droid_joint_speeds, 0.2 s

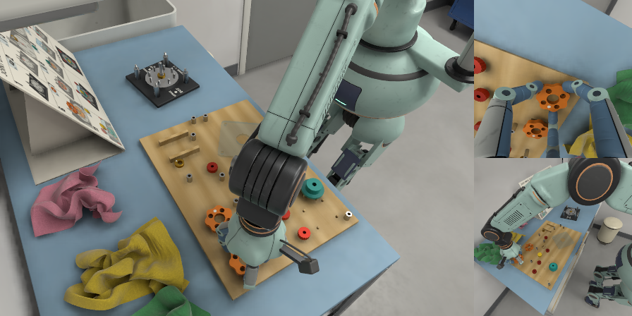R joints -27 58 61 -4 55 38, 563 304 29, 0 0 -100, 99 -15 0, 51, tips 0 -27 147, 22 13 147, -41 24 147. Torso joints 289. Base. Camera 739 479 606, -38 -52 -77, -85 53 6

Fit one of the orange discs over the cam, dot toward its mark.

[0.00, 0.00, 0.00, 0.00, 0.00, 0.00, 0.75, 0.000, 0.006, -0.001, -0.006, -0.006, -0.005, 0.002, -0.003, -0.005, 0.000, 0.000, 0.000, 0.00]
